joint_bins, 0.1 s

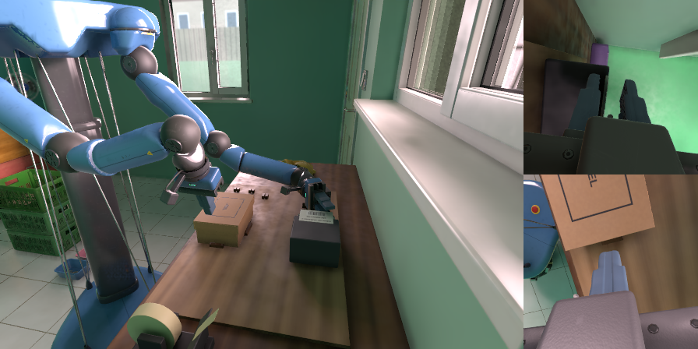R joints -34 53 56 23 -108 -85, 550 200 944, -22 30 -93, 81 59 0, 0. L joints 43 37 39 93 -67 -18, 687 494 888, 91 -42 -4, 1 -8 100, 25. Torso joints 612. Base. Camera 1113 -61 1282, -74 56 -38, 61 79 -1

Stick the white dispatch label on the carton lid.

129 128 127 128 129 127 0 128 128 127 128 128 128 0 128 128 128 128
